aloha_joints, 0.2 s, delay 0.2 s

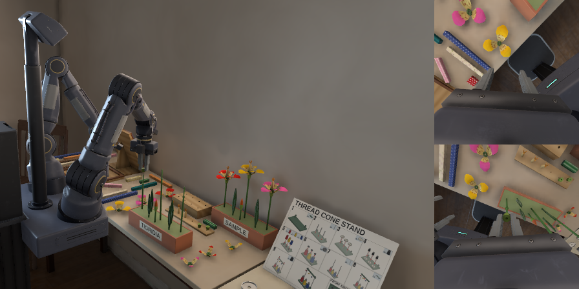R joints -29 27 -1 107 -20 59 11, 395 -65 269, 0 -1 -100, 49 -87 0, 17. L joints -13 21 8 136 -38 31 2, 303 117 182, 6 -8 -99, -78 -62 0, 56. Torso joints 577. Base. Camera -552 -1445 925, 68 67 -30, 72 -69 8
[-0.224, 0.359, 0.138, 2.378, -0.667, 0.541, 0.043, 0.51, -0.510, 0.463, -0.022, 1.860, -0.356, 1.021, 0.195, 0.15, 0.577, 0.000, 0.000, 0.000]

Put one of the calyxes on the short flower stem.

[-0.224, 0.359, 0.138, 2.378, -0.667, 0.541, 0.043, 0.51, -0.504, 0.463, -0.026, 1.882, -0.361, 0.998, 0.194, 0.11, 0.577, 0.000, 0.000, 0.000]
